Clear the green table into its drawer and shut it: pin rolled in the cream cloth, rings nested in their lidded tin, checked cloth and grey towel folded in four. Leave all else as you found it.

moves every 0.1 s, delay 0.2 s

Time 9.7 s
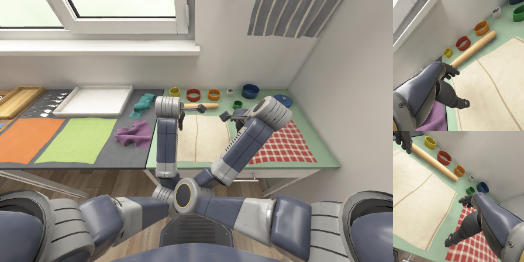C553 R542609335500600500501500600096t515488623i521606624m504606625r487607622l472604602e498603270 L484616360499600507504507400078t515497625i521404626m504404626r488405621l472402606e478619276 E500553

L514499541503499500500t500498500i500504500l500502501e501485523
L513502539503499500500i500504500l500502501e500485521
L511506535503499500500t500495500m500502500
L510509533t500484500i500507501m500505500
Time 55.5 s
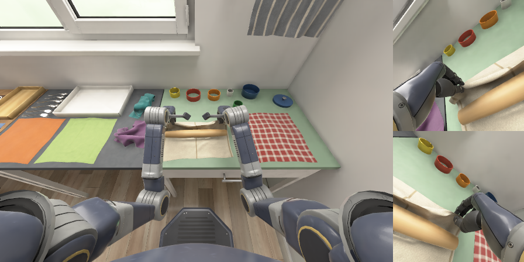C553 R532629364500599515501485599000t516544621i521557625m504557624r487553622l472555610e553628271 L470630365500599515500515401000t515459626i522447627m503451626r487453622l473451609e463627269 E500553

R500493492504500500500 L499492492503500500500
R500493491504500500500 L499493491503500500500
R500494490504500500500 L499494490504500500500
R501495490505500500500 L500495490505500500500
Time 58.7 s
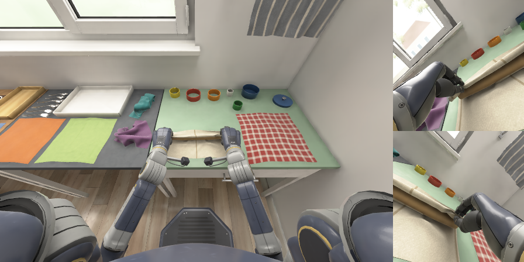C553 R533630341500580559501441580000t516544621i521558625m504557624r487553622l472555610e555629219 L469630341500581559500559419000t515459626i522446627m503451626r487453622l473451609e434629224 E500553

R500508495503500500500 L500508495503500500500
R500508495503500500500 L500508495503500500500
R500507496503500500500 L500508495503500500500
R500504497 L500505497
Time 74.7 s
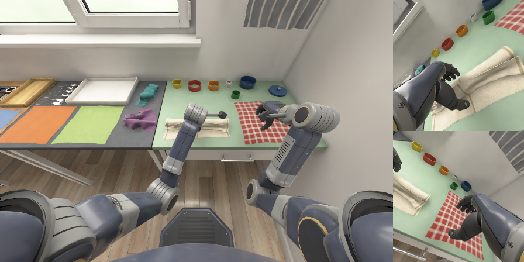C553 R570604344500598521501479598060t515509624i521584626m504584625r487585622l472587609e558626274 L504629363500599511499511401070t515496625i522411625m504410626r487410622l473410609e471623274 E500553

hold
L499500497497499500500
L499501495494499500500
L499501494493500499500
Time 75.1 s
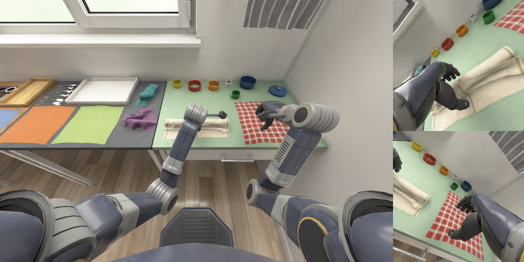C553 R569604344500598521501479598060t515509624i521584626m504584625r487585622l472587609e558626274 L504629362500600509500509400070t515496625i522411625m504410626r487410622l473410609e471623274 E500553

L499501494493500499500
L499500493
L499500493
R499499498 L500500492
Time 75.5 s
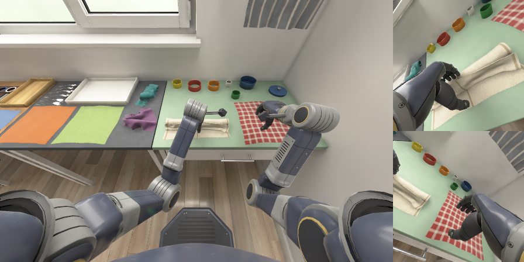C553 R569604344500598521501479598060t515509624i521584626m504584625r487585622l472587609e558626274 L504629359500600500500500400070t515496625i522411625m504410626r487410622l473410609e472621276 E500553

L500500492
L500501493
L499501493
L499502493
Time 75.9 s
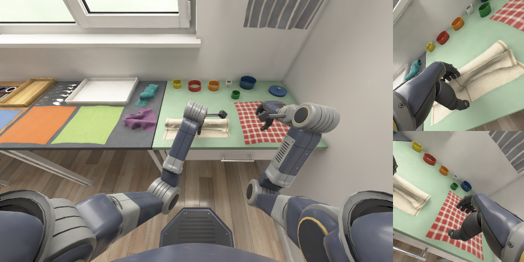C553 R569604343500598521501479598060t515509624i521584626m504584625r487585622l472587609e558626274 L504630357500600500500500400070t515496625i522411625m504410626r487410622l473410609e472622274 E500553

L499502493
L499503494
L499503494
L500503494
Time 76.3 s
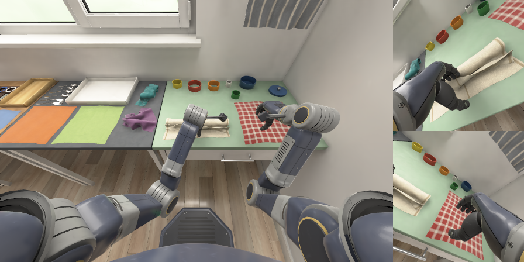C553 R569604343500598521501479598060t515509624i521584626m504584625r487585622l472587609e558626274 L504631354500600500500500400070t515496625i522411625m504410626r487410622l473410609e471624272 E500553

L500504494
L499504494
L499504495
L499504495
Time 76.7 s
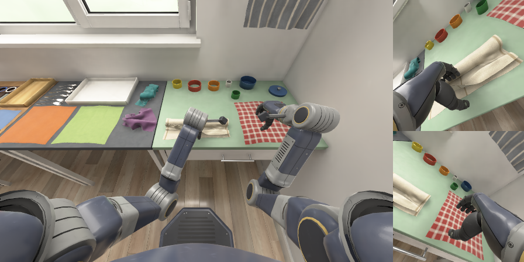C553 R569604343500598521501479598060t515509624i521584626m504584625r487585622l472587609e558626274 L504633352500600500500500400070t515496625i522411625m504410626r487410622l473410609e470625270 E500553

L500504495
L500502496
hold
hold
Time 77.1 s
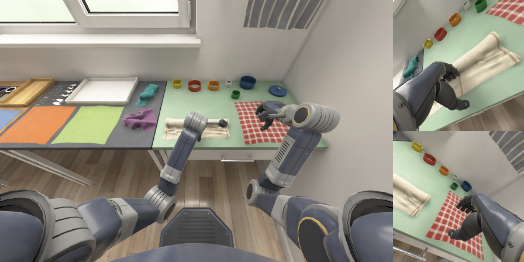C553 R569604343500598521501479598060t515509624i521584626m504584625r487585622l472587609e558626274 L504635350500600500500500400070t515496625i522411625m504410626r487410622l473410609e469626268 E500553

hold
L499493499504500500500t500503500i499497500m500497500r500498500l499496498
L499487499508500500500t500505500i499495500m500495500r500495500l499494498
L499485499511501500500t500505500i500495500l499494498
L499487500512501500500t500505500i500496500m500496500r500495499l499494497
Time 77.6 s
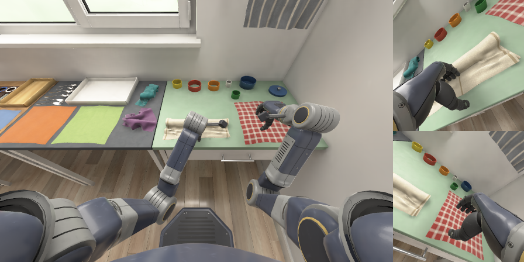C553 R569604343500598521501479598060t515509624i521584626m504584625r487585622l472587609e558626274 L504633350500600504500504400073t515497625i521409626m504409626r487409622l473410609e468627267 E500553

L500491502512500500500t500505500i500495500m500495500r500495499l500495498
L501494503513499500500t500505500i500495500m500495500r500495500l500495498
L501496503514500500500t500506499i500494499m500494499r500494500l500493497
L500497504515500500500m500495499r500495500
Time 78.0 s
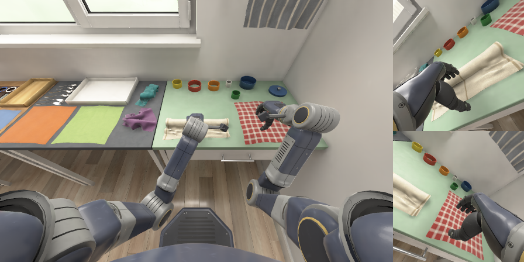C553 R569604343500598521501479598060t515509624i521584626m504584625r487585622l472587609e558626274 L504628352500598519499519402084t515503625i521403626m504404626r487403621l472405607e465628264 E500553

L501497504515500500500t500506499i500495499m500493500r500494500l500495497
L501497503514500500500
L500498502509500500500
hold
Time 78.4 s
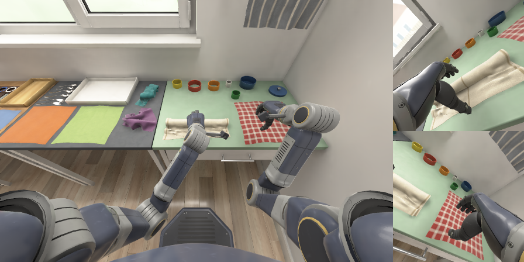C553 R569604343500598521501479598060t515509624i521584626m504584625r487585622l472587609e558626274 L505626355500591542499542409096t515511623i521395624m503395625r487394622l473398604e459631257 E500553

Ll499498499
hold
hold
hold
hold
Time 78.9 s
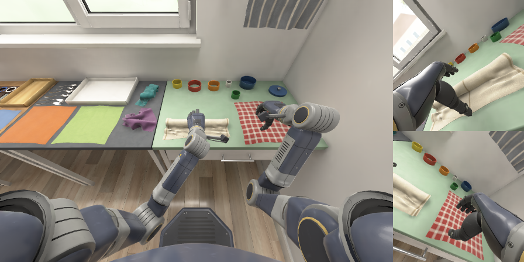C553 R569604343500598521501479598060t515509624i521584626m504584625r487585622l472587609e558626274 L505626355500588547499547412096t515512623i521395624m503394626r487393622l472396602e459631256 E500553

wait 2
Lt505497501i500497499
Lt532478502i501487494m501492498r500497499
Lt556448490i503478488m501481495r499488496l497496497
Lt554421470i505466475m501467487r497476488l494493495
Lt518412454i504476481m500464480r496473484l491487489
Lt485432460i503486487m500479487r497481487l491484486
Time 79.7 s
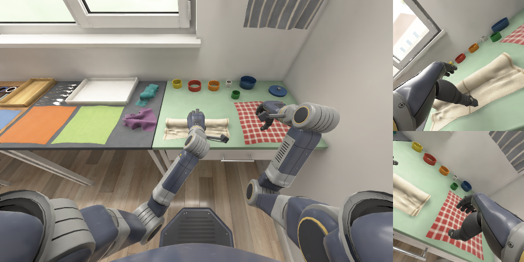C553 R569604343500598521501479598060t515509624i521584626m504584625r487585622l472587609e558626274 L505626355500588547499547412085t561479621i523379617m504380623r486385619l471395602e459631256 E500553

Li501495495m500489491r498490492l494489489
Lt487487492i501496495m500495495r499491491
Lt493496498m500495495l498497496
L499505501i500497496l498495494
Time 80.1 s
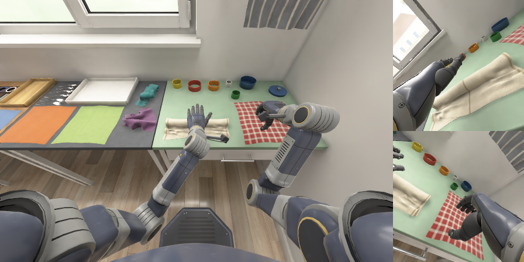C553 R569604343500598521501479598060t515509624i521584626m504584625r487585622l472587609e558626274 L505626355500588547499547412029t562401577i526361603m504351607r483362604l462381591e459631256 E500553

L500514505501500500500t497499501m500499499r500499499
L500521509502500500500t500499500l499497496
L500522510502500500500
L500520508502500500500i501497496l501500500
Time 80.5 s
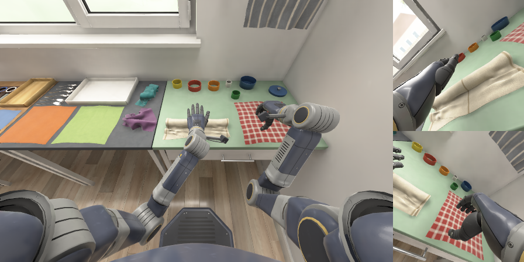C553 R569604343500598521501479598060t515509624i521584626m504584625r487585622l472587609e558626274 L505629357500588547499547412028t555397575i526360601m504347602r482355597l460379588e458632256 E500553

L501518505t500500499l500501500
L500515503l500497496
L499513501l499497496
L499512499l499496495
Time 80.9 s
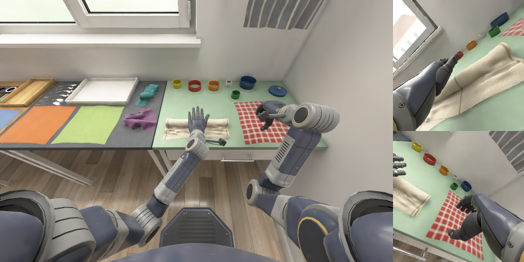C553 R569604343500598521501479598060t515509624i521584626m504584625r487585622l472587609e558626274 L505638360500587549499549413028t556396575i526360601m504347602r482355598l461381590e457632254 E500553

L499512499
L500508499t499500500
hold
L500500499
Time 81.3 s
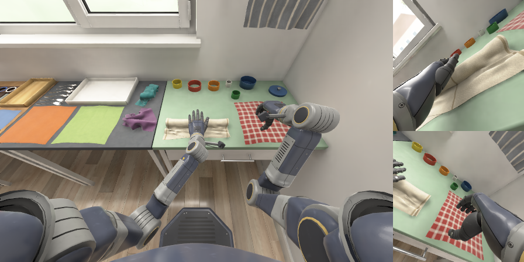C553 R569604343500598521501479598060t515509624i521584626m504584625r487585622l472587609e558626274 L505644361500587549499549413028t556397574i527360601m504347602r482355598l461380589e456632253 E500553

Lt500499500
Lt499499500
Lt500500501
hold
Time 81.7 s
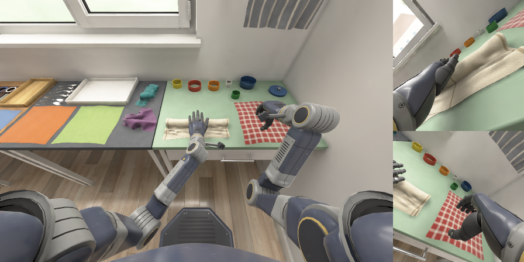C553 R569604343500598521501479598060t515509624i521584626m504584625r487585622l472587609e558626274 L505645361500587549499549413028t556396574i527360601m504347602r482355598l461380588e456632253 E500553

Lt501500500
L500499500
Lt501500500
Lt499500500
L499499499
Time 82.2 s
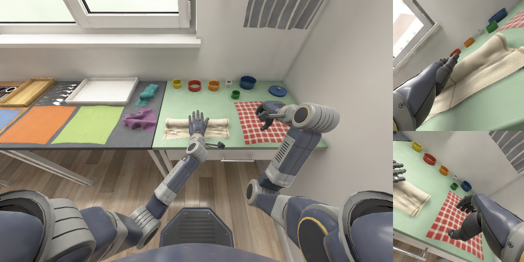C553 R569604343500598521501479598060t515509624i521584626m504584625r487585622l472587609e558626274 L506645361500587549499549413028t556396574i527360601m504347602r482355598l461379588e456632253 E500553

Lt497499500
L499500499t498499500
Lt498499500
L500501499t501500500
L500501499
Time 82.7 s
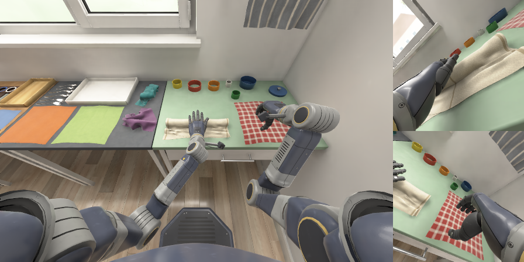C553 R569604343500598521501479598060t515509624i521584626m504584625r487585622l472587609e558626274 L505645361500587549499549413027t554396574i527360601m504347602r482355598l461379588e456632253 E500553

L500501499
L499501499t499500500
L499501499t501501500
L499501499t501500500
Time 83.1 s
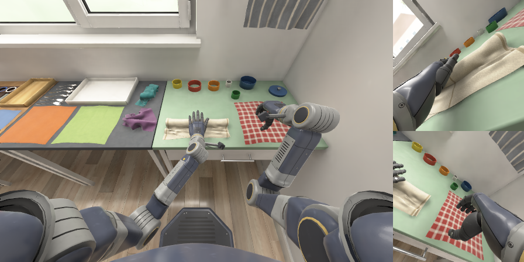C553 R569604343500598521501479598060t515509624i521584626m504584625r487585622l472587609e558626274 L506646361500587549499549413028t555396574i527360601m504347602r482355598l461379588e456632253 E500553

L500501499t501500500
L500501499
L500501500
L499501500t501500500
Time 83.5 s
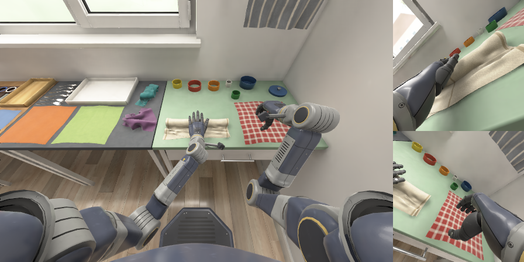C553 R569604343500598521501479598060t515509624i521584626m504584625r487585622l472587609e558626274 L505646361500587549499549413028t556396574i527360601m504347602r482355598l461379588e456632253 E500553

hold
L499500499
Lt499500500
hold
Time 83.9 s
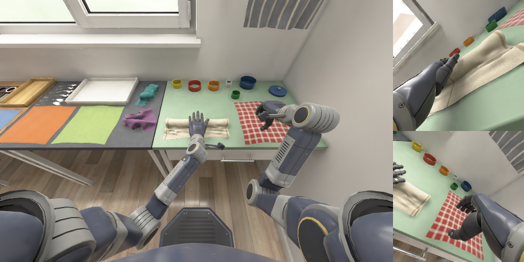C553 R569604343500598521501479598060t515509624i521584626m504584625r487585622l472587609e558626274 L505647361500587549499549413028t557397574i527359601m504347602r482355598l461379588e456632253 E500553

Lt498499500
L499501499
L499502499t498499500
L500502499
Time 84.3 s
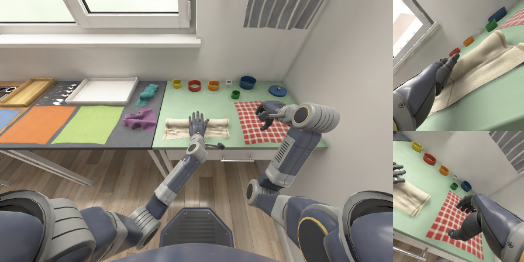C553 R569604343500598521501479598060t515509624i521584626m504584625r487585622l472587609e558626274 L505647361500587549499549413028t556396574i527359601m504347602r482355598l461379588e455632253 E500553

L500502499t501501500
Lt501500500
L499501499
hold
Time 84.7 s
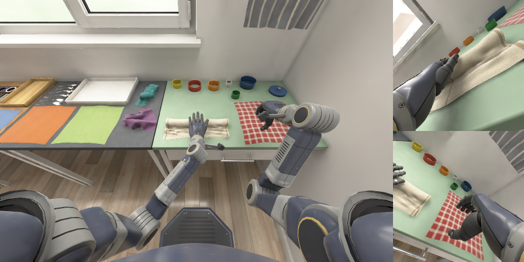C553 R569604343500598521501479598060t515509624i521584626m504584625r487585622l472587609e558626274 L505648361500587549499549413028t556396574i527359601m504347602r482355598l461379588e455632253 E500553

L499501500t499500500
L500501500
L500501499l500501500
L500501499l500500499
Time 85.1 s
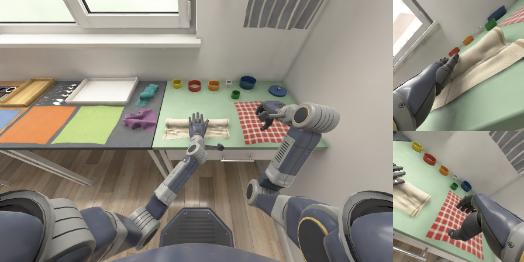C553 R569604343500598521501479598060t515509624i521584626m504584625r487585622l472587609e558626274 L505649361500587549499549413028t555396574i527359601m504347602r482355598l460379587e455632253 E500553

hold
L499501499500500499500l499497495
Ll499497494
Ll499497494
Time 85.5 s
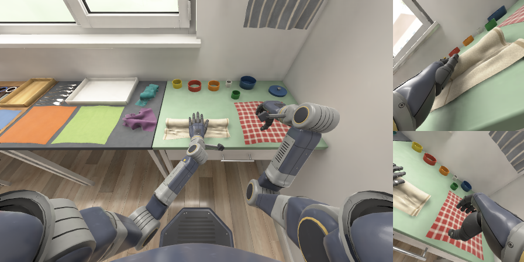C553 R569604344500598521501479598060t515509624i521584626m504584625r487585622l472587609e558626274 L505649361500587550499550413028t555396574i527359601m504347602r482355598l460379588e455632253 E500553

Ll500499497
L500500499i500497496l500499497
L500501499i500496495l500500499
Ll500500498
Li500497496l500500498
L499502499l500500497
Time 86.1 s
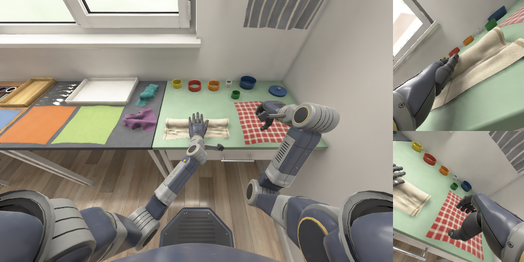C553 R569604344500598521501479598060t515509624i521584626m504584625r487585622l472587609e558626274 L506649361500587550499550413029t555396574i527358599m504347602r482355598l460378586e455632253 E500553

Ll500499497
Li501497496l499498494
L499501499l500499499
hold
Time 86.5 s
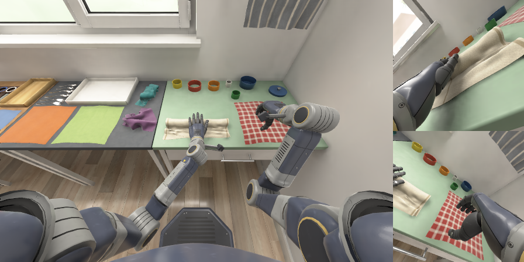C553 R569604344500598521501479598060t515509624i521584626m504584625r487585622l472587609e558626274 L505649361501587550499550413029t555396574i526358599m504347602r482355598l460378584e455632253 E500553

L500501500t500500501i500497496l500499501
L500501500i500497496l500501502
Lt500501502i500497495
Li500498497
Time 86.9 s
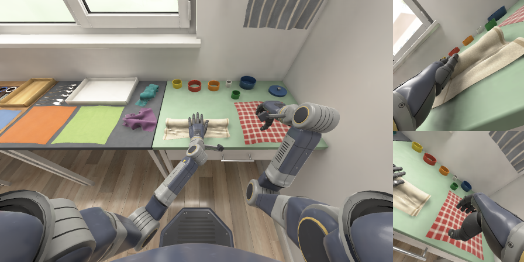C553 R569604344500598521501479598060t515509624i521584626m504584625r487585622l472587609e558626274 L506650361501587550500550413029t555396573i527357597m504347602r482355598l460376583e455632253 E500553

Lt501502502
L499501500
L499501503i500498498
L499502505
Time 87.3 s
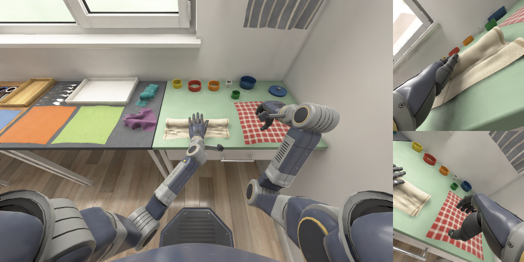C553 R569604344500598521501479598060t515509624i521584626m504584625r487585622l472587609e558626274 L506650361501587550500550413029t555396574i527357597m504347602r482355598l460377585e455632253 E500553

L499502507t501501502i500498497
L499502507i500500499
L499502507t500502503i500501501
L499502507t500502503i500502502
